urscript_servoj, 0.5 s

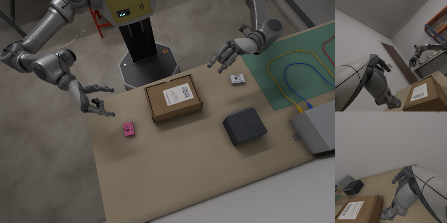R joints 53 71 -33 120 66 -50 96, 680 -195 172, 17 80 -57, 98 -21 0, 58, tips 10 0 134, 16 101 136, 7 47 80, -11 44 71. L joints 63 70 -61 81 4 50 84, 694 212 187, 22 -79 -57, -15 55 -82, 57, tips 10 0 134, 16 -101 135, 6 -47 80, -11 -44 71. Torso joints 536. Base. Camera 1023 -35 765, -36 4 -93, 32 94 -9
servoj([0.9207, 1.2354, -0.5846, 2.0996, 1.1520, -0.8664, 1.6800]) # right
rq_move(112) # right
set_thumb([0.010, 0.000, 0.134]) # right
set_index([0.016, 0.101, 0.136]) # right
set_middle([0.007, 0.047, 0.080]) # right
set_ring([-0.011, 0.044, 0.071]) # right
servoj([1.0990, 1.2130, -1.0658, 1.4163, 0.0634, 0.8796, 1.4656]) # left
rq_move(114) # left
set_thumb([0.010, 0.000, 0.134]) # left
set_index([0.016, -0.101, 0.135]) # left
set_middle([0.006, -0.047, 0.080]) # left
set_ring([-0.011, -0.044, 0.071]) # left
set_torso([0.536])
set_base([0.000, 0.000, 0.0000])

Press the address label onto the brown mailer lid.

halt
